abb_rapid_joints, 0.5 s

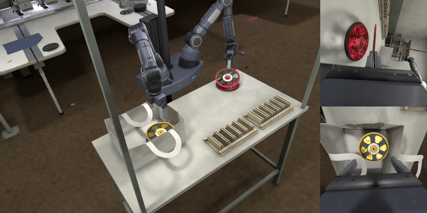R joints 20 20 -13 76 -13 75 -115, 432 -492 207, 0 0 -100, 100 -7 0, 103. L joints 64 32 12 127 -123 -57 105, 347 244 70, 49 -80 -34, 18 -29 94, 2. Torso joints 520. Base. Camera 1232 -1085 1051, -62 47 -63, 67 73 -11
T_ROB_R: MoveAbsJ [19.5,19.7,-13.2,75.8,-12.7,74.5,-115.3], vmax, fine, tool0;
T_ROB_R: g_MoveTo 103.0;
T_ROB_L: MoveAbsJ [63.7,31.9,12.2,126.5,-122.8,-56.9,104.9], vmax, fine, tool0;
T_ROB_L: g_MoveTo 2.1;
Set_torso [520.4];
Set_base [0.0,0.0,0.0];

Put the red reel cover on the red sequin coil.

T_ROB_R: MoveAbsJ [17.5,18.2,-12.9,78.8,-13.9,73.6,-112.7], vmax, fine, tool0;
T_ROB_R: g_MoveTo 63.0;
T_ROB_L: MoveAbsJ [63.8,33.8,11.9,125.9,-122.6,-56.3,103.6], vmax, fine, tool0;
T_ROB_L: g_MoveTo 0.0;
